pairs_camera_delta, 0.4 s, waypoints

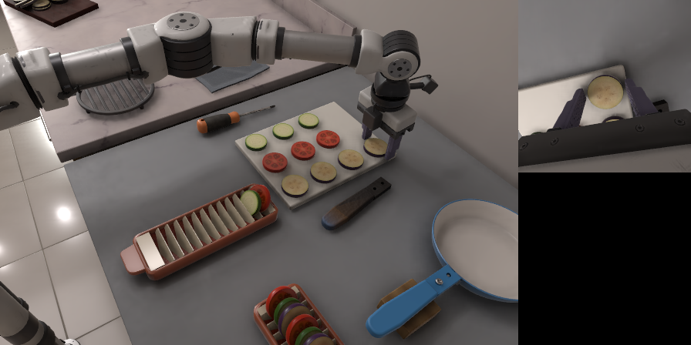R 257 -63 832, 9 61 79, 52 65 -56, 61. Base. Camera 593, 3 -67 -74

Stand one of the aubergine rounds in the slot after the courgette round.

rotation rx=-0.2 ry=+0.1 rz=-0.1 grip=-12 | base forward=+0 left=+0 turn_left=+0.0
